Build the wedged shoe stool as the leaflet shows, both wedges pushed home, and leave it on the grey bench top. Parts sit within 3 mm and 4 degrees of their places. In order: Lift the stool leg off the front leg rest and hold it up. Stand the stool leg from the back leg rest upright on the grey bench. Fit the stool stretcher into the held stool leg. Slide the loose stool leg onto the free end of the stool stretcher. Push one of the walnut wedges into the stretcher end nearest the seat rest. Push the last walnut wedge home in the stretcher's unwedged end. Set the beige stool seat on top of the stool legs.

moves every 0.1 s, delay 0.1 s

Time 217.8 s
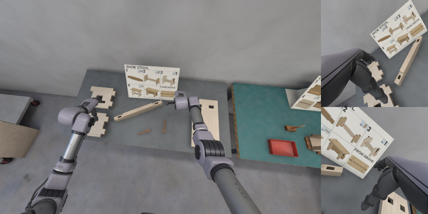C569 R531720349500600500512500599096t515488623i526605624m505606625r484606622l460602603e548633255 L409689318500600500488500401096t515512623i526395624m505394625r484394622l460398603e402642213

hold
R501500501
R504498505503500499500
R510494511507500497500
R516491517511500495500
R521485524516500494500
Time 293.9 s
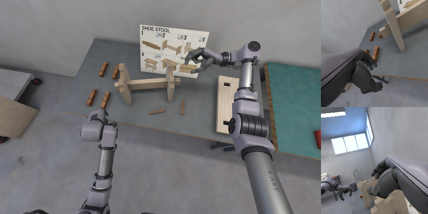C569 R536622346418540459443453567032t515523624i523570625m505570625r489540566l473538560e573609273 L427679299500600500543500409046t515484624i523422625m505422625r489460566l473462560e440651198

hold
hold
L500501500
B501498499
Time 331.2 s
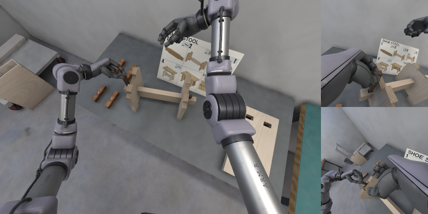C569 R506597357428545447462539584036t515521625i523572626m505573626r489540566l473538559e547589283 L456633343577561485481500402006t515465624i521444625m505445625r488457555l472460551e408636251

hold
hold
hold
L500500500
hold
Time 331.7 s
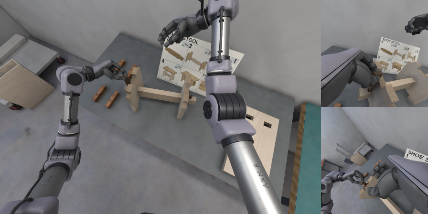C569 R506597357428545447461539584036t515521625i523572626m505573626r489540566l473538559e547589283 L457636343577562485481500402006t515465624i521444625m505445625r488457555l472460551e410637250

L500502500501500500500
L501503501502500500500
L502506501503501499500
L503507501503501499500
L502509500
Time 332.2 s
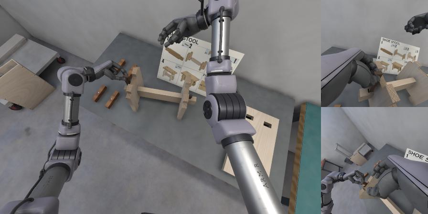C569 R506597357428545447461539584036t515521625i523572626m505573626r489540566l473538559e547589283 L458637343577562486480502402006t515465624i521444625m505445625r488457555l472460551e410637249

L500509500
L499508500
L500505501
L500502500
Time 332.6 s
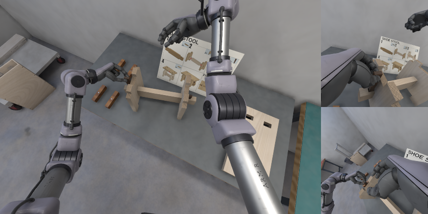C569 R506597357428545447461539584036t515521625i523572626m505573626r489540566l473538559e547589283 L458640344578561486480504402006t515465624i521444625m505445625r488457555l472460551e411638248

hold
hold
L500500500
L500501500t502472488
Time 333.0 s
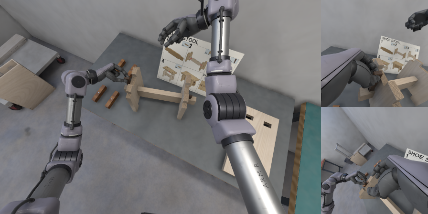C569 R506597357428545447461539584036t515521625i523572626m505573626r489540566l473538559e547589283 L458641344578561487480504402006t515465624i521444625m505445625r488457555l472460551e411638248

L500504500
L500508500
L501513500
L501517500
